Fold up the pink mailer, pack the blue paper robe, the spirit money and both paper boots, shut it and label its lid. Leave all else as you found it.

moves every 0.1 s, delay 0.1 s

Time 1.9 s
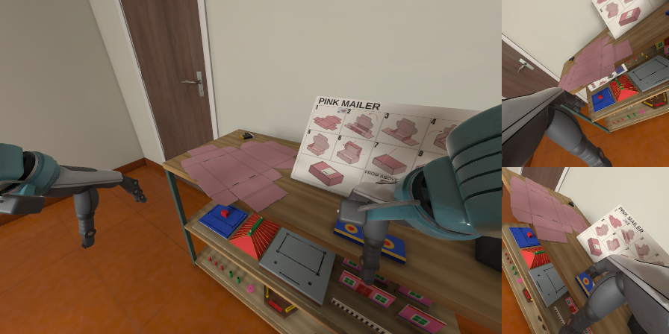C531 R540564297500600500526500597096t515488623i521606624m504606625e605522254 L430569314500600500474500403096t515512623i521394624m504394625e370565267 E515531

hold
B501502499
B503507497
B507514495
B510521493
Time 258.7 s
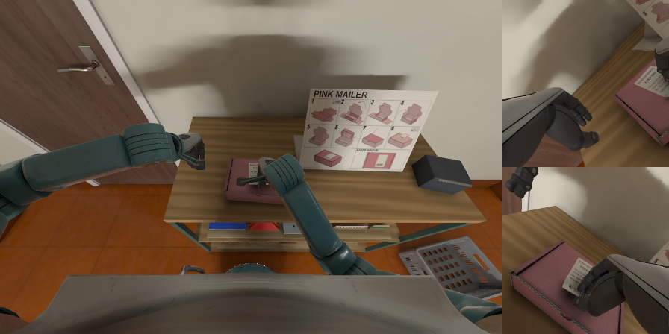C556 R505630321485599493508508599010t515534623i521556624m504562623e552613249 L457611329500600502492502400023t515472624i521434626m504434626e385569279 E500556

Rm500498501
Rt501514496i500496499 L500500501
Rt501513496
Rt499490500i500501500m500499500
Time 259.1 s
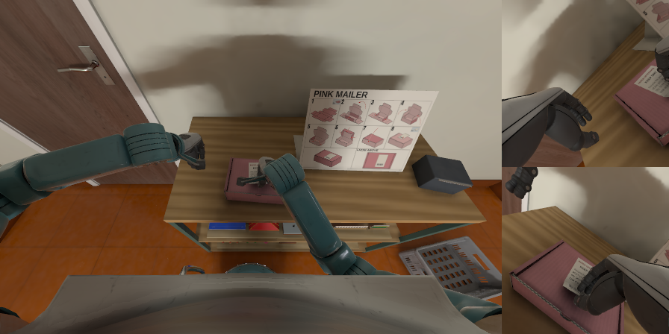C556 R505630321485599493508508599008t516535623i521556624m505562622e552613249 L457611329500600502492502400023t515472624i521434626m504434626e385569279 E500556

Rt497476501i500501500
R500512497t496472501
Rt497478499m500501501
Rt498484499m500504502
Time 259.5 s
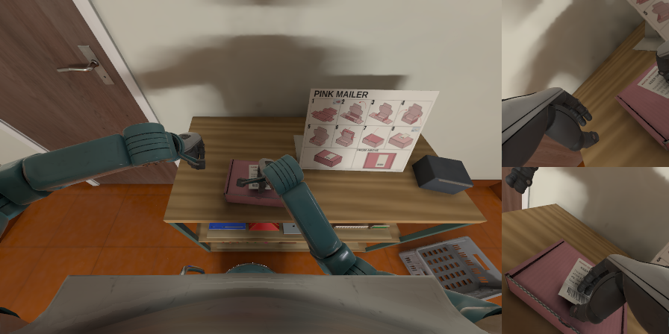C556 R505632320485599492508509599032t512509624i521554623m505559621e552613248 L457611329500600502492502400023t515472624i521434626m504434626e385568279 E500556

Rt498488499
Rt499496500m500503502
Rt500501501
Rt500504501
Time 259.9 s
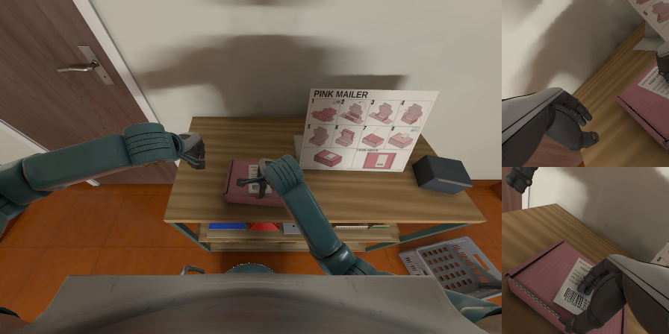C556 R505632320485599492508510599042t511500624i521554623m505559621e552613248 L457611329500600502492502400023t515472624i521434626m504434626e385568279 E500556

hold
Rt500502500
hold
Rt500501500
hold
R500501499500500499500i500501501m500501501e503500501
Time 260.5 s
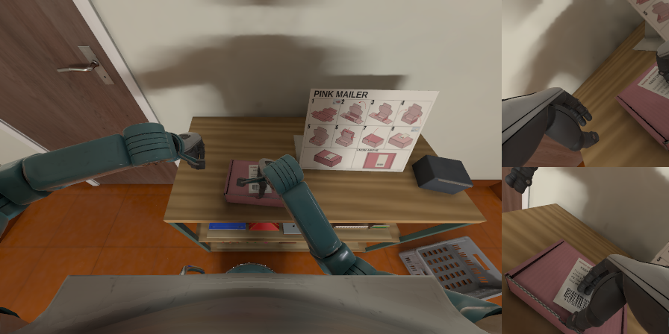C556 R505632320485599491508510599038t511504625i521554623m505559621e552613248 L457611329500600502492502400023t515472624i521434626m504434626e385569279 E500556

R498493498502501498500i500501500m500501500e507498507
R497491502506502497500t500498500e511497511
R497496508509501496500t502498500i500508501m500508502e513497513
R498506509508500496500t503500500i500516502m500516503e516497511
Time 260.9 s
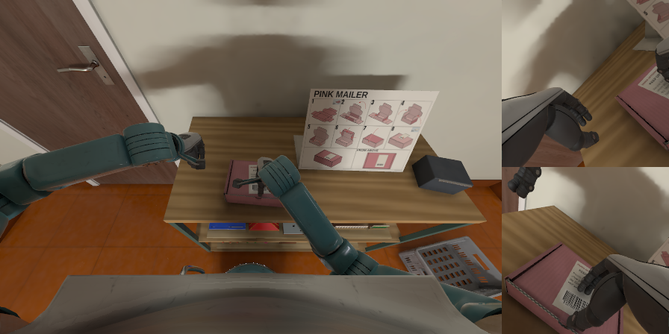C556 R505630321489599497510504599040t511503625i521555623m505560621e555612251 L457611329500600502492502400023t515472624i521434626m504434626e385568279 E500556

R499514505504500498500t503502500i500521502m500516503e516497508
R500514501t502504500m500511502e512498504
Ri500512501m500508502e507500501
R501505500t502506500
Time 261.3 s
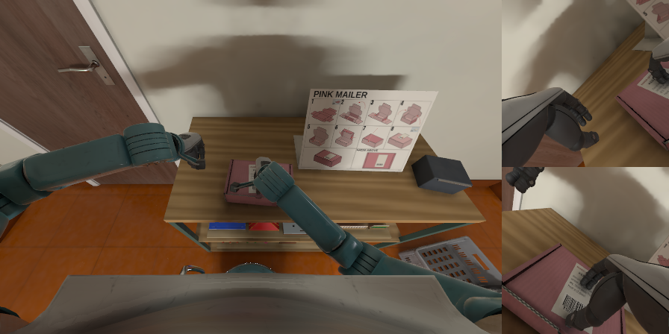C556 R504632324492600504510497599053t514505624i521573624m505573623e561611256 L457611329500600502492502400023t515472624i521434626m504434626e385569279 E500556

R501498500t502507500
R508495500t501506500i500505501
R518495498t500505500i500499500m500502501e517499500
R519502497t500511499i500492499m500496500e524497501
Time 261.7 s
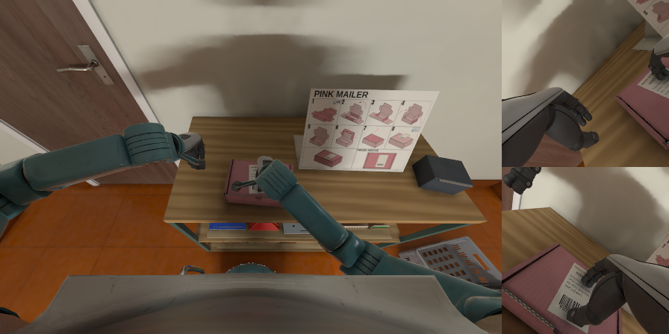C556 R507630323492600503510498599053t515511624i521579625m505579625e561611255 L457611329500600501492501400023t515472624i521434626m504434626e385568279 E500556

R510512499t500501500i501500500m499500500e518497501
R502513500t500499500i500503500e508499499
R500511499m500504501
R500506499i500502500m500505502
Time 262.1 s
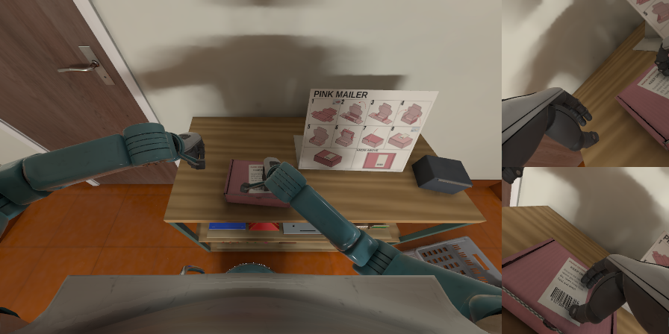C556 R510632323491600504510497599045t515517624i521578625m504576624e568610257 L457611329500600502492502400023t515472624i521434626m504434626e385569279 E500556

R500499499t500496500
R501496507t500496501m500506503
R502495520t500499500e500494515
R502502520m500501500e503493515
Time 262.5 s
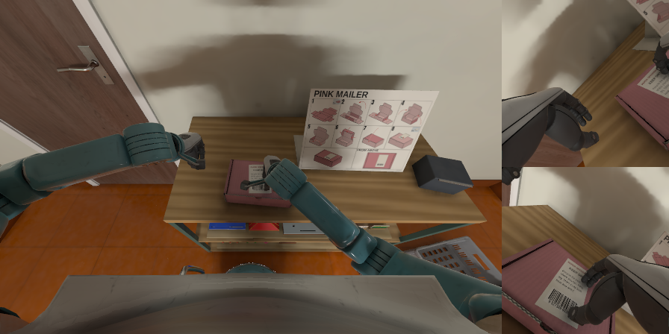C556 R511630326492600503510498599052t515513625i521579625m504582626e568609259 L457611329500600502492502400023t515472624i521434626m504434626e385568279 E500556

R501512511m500498499e504497505
R500513502e503500498
R500512498
R500507498m500502502
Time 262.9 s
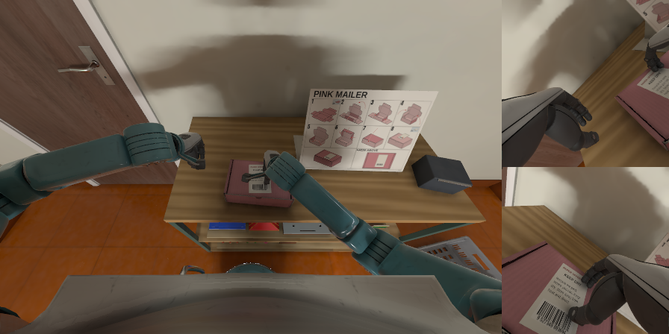C556 R511632330492600504510497599050t515514624i521579625m504578624e569608262 L457611329500600502492502400023t515472624i521434626m504434626e385569279 E500556

R500500498e502499503
R492496499m500503502e498497508
R481496501m500503502
R481502501
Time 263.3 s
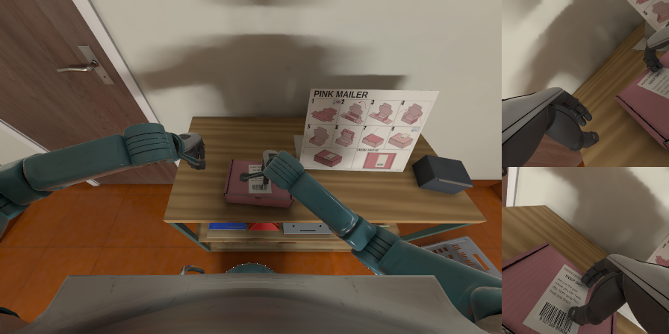C556 R509630329492600503510498599051t515514624i521579625m504580626e568607263 L457611329500600501492501400023t515472624i521434626m504434626e385569279 E500556

R490512500m500499499
R498514499
R499513498
R499507498
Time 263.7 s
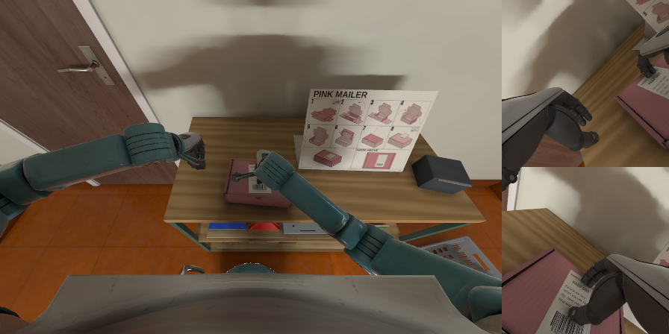C556 R505632331492600505510496599051t515514624i521579625m504580624e564607265 L457611329500600502492502400023t515472624i521434626m504434626e385569279 E500556

R500500498m501500502
R492497498
R481496500m501499502
R481502501
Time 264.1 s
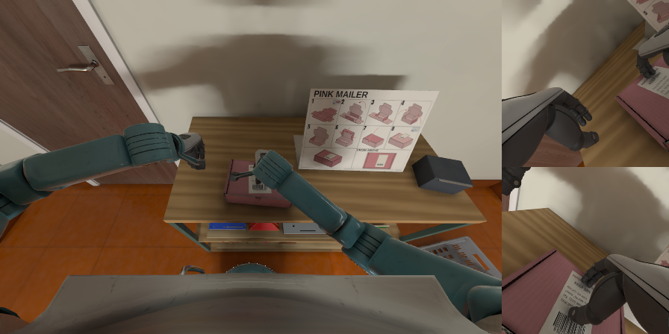C556 R503631330492600503510498599051t515514624i521579625m504580626e563607265 L457611329500600501492501400023t515472624i521434626m504434626e385569279 E500556

R490512501m500500499
R498514500
Rm500502501
R500507498m500502502
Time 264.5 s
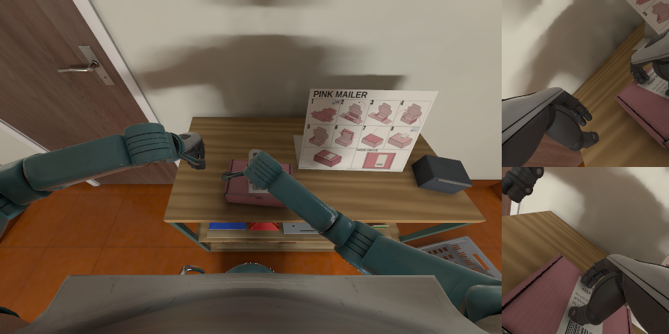C556 R499632331492600504510497599049t515514624i521579625m504578624e559607266 L457611329500600502492502400023t515472624i521434626m504434626e385569279 E500556

R500500498m500502502
R500497491t501500501e503501499
R498496480m500502502e504503493
R498502479m500500501
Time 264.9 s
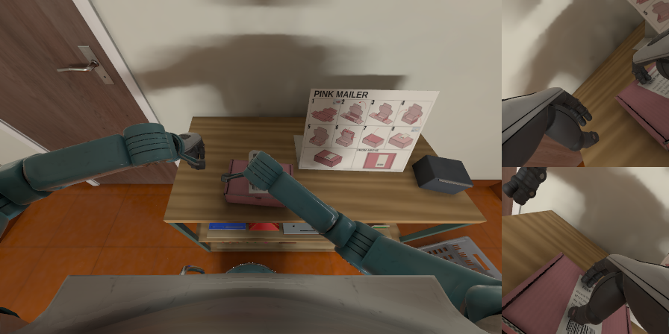C556 R499631328492600503510498599051t515514625i521579625m504580626e559607265 L457611329500600501492501400023t515472624i521434626m504434626e385568278 E500556

R499512489m500499500
R501514498m500499499
hold
R501512498
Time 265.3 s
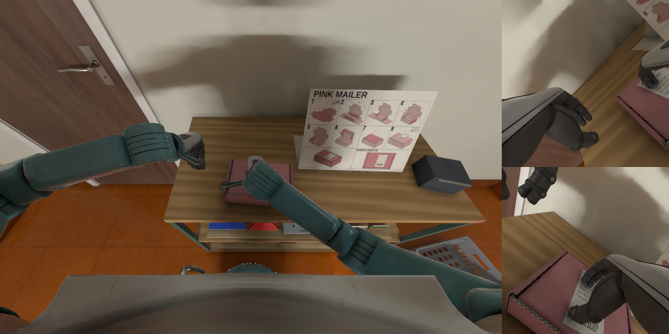C556 R498632325491600504510496599050t515514625i521579625m504580624e560608263 L457611329500600502492502400023t515472624i521434626m504434626e385569279 E500556

Rt500500499m500499501
hold
Rm500498502
hold
R502506498
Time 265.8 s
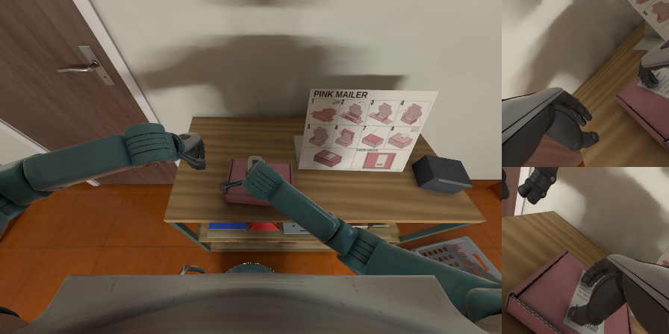C556 R498632325492600505510496599051t515514624i521579625m504580624e560608263 L457611329500600502492502400023t515472624i521434626m504434626e385569279 E500556

R506489499
R513472501m500498502
R523463504m500499500
R532468503m500501499e520493510
